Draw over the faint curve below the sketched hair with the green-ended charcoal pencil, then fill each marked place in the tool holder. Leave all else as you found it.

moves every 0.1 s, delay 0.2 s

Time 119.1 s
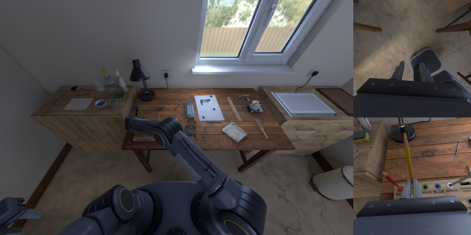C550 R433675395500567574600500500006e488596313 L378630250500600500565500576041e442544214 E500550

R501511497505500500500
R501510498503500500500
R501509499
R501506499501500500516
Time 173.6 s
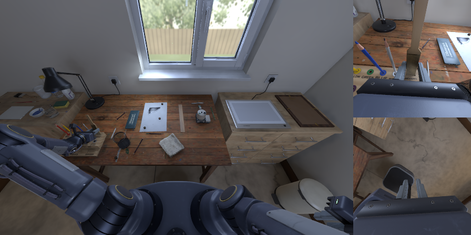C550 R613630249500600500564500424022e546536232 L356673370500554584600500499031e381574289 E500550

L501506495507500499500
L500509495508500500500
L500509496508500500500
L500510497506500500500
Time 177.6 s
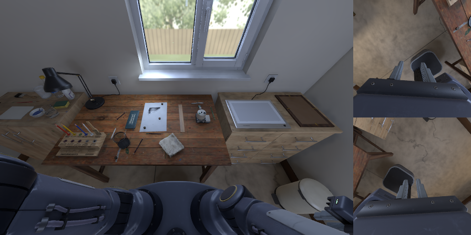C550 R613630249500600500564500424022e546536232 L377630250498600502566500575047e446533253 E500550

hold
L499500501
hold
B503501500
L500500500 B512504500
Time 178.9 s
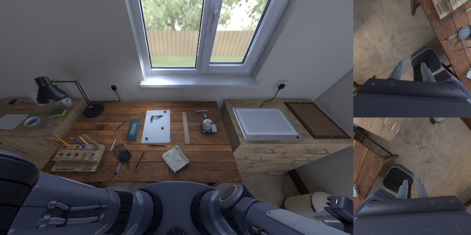C549 R613630250500600500564500424022e546536232 L378629249500600500565500576047e446533254 E500550

B537511501
B525508501
B511503500
hold
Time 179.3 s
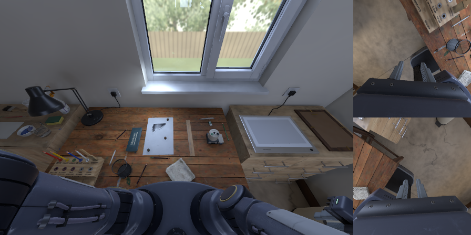C550 R613630249500600500564500424022e546536231 L378630249500600500565500576047e446533253 E500550

hold
hold
hold
hold
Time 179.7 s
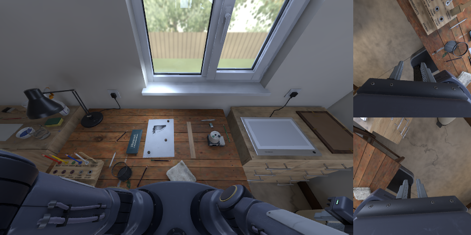C549 R613630249500600500564500423022e545536232 L378629249500600500565500576047e446533254 E500550

hold
hold
R496508523499496502503
R492516545497491503500
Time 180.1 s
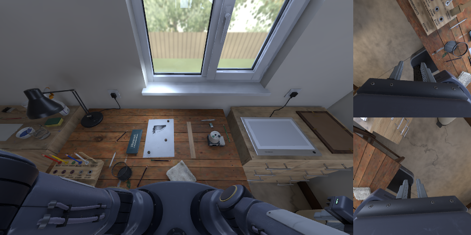C550 R613630249500600500564500424022e546536232 L378630249500600500565500576047e446533254 E500550

R490520555496489504500
R490519554496489504505
R490519554496489503500
R490519554497489503500
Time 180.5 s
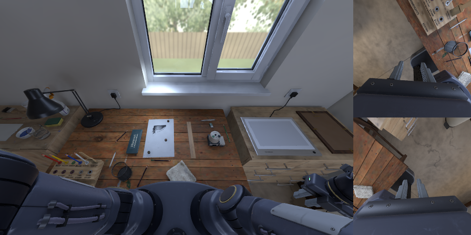C550 R610637267496600495573500432027e554535236 L378630249500600500565500576047e446533254 E500550

R490519554497489503500
R490519554496490503500
R491519554496490503500
R491519552496489502504
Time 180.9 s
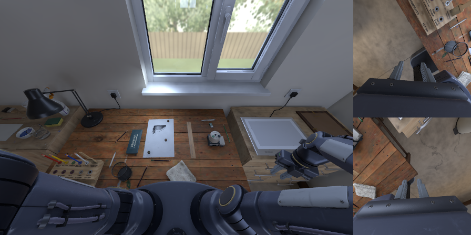C550 R606645291492599488584500445027e570536249 L378629249500600500565500576047e446533254 E500550

R491518551496489502500
R491518552496490502505
R491519554496490502500
R491519553496489502500
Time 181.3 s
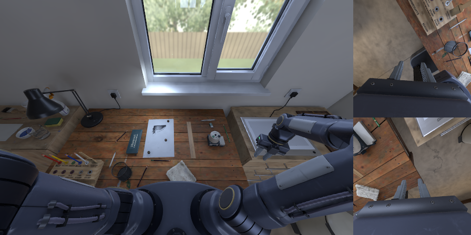C550 R602653314491598480591500459032e582542270 L378629249500600500565500576047e446533254 E500550

R491519553496489501500
R491518551496489501503
R491518552495489501500
R492518552495490501500
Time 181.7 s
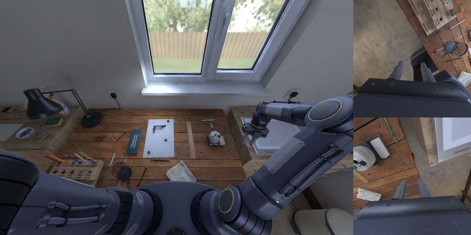C550 R599661334492596473596500472032e588554292 L378629249500600500565500576047e446533254 E500550

R492519553496490501500
R492518550496490500503
R492518549496490500500
R493518543496490500500
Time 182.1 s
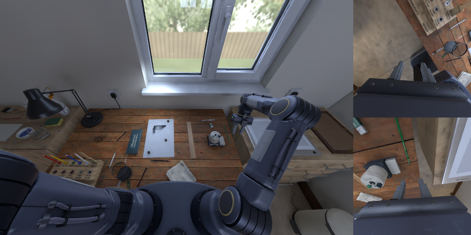C550 R595669357495593464599500488035e586571314 L378629249500600500565500576047e446533253 E500550

R496519528498493500500
R499518511499496499500
R501512503
R500506501
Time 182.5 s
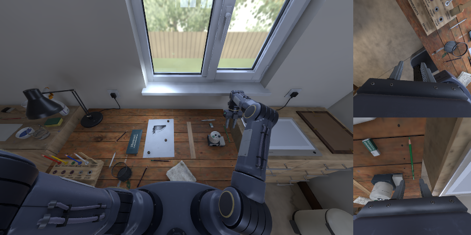C550 R592678375500591458600500502038e579593329 L378629249500600500565500576047e446533253 E500550

R500502500
R500501499
hold
hold
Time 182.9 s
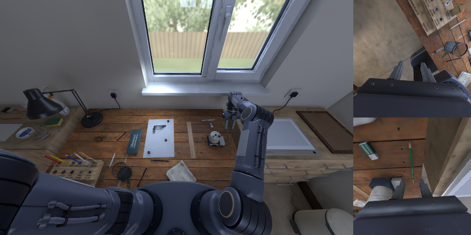C550 R592681376501591458600500503038e578596330 L378629249500600500565500576047e446533253 E500550

hold
hold
hold
R500499498
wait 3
